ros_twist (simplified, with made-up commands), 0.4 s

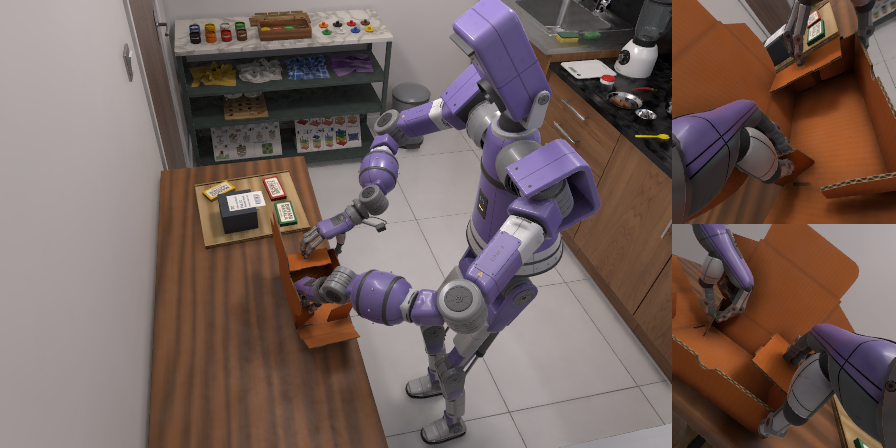R 463 -90 914, 37 8 -92, 90 20 38, 86, tips 16 -4 124, 20 96 125, 4 98 125, -12 98 122. L 532 83 895, 11 0 -99, -52 85 -6, 1, tips 14 -39 123, 22 -55 125, 6 -54 125, -11 -44 55. Base. Camera 668 978 2030, -17 -72 -67, -98 20 2

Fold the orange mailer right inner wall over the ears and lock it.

right_twist: {linear: {x: 0.000, y: 0.000, z: 0.000}, angular: {x: 0.00, y: 0.00, z: 0.00}}
right_gripper: {position: 0.072}
right_thumb: {thumb_x: -0.003, thumb_y: 0.000, thumb_z: 0.001}
right_index: {index_x: 0.000, index_y: 0.000, index_z: 0.000}
right_middle: {middle_x: -0.002, middle_y: -0.004, middle_z: 0.001}
right_ring: {ring_x: 0.000, ring_y: 0.000, ring_z: 0.000}
left_twist: {linear: {x: 0.000, y: 0.000, z: 0.000}, angular: {x: 0.00, y: 0.00, z: 0.00}}
left_gripper: {position: 0.023}
left_thumb: {thumb_x: 0.001, thumb_y: 0.040, thumb_z: 0.002}
left_index: {index_x: 0.001, index_y: -0.034, index_z: 0.000}
left_middle: {middle_x: -0.001, middle_y: -0.037, middle_z: 0.001}
left_ring: {ring_x: -0.001, ring_y: 0.001, ring_z: 0.012}
cmd_vel: {linear: {x: 0.000, y: 0.000}, angular: {z: 0.000}}
